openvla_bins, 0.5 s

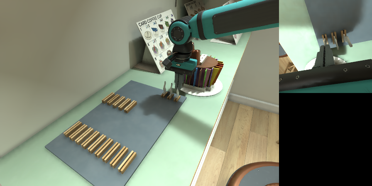R 163 -29 697, 6 82 57, -83 -28 48, 2. Camera 462, -5 -82 -57

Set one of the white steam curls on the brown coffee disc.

124 65 85 128 128 128 0
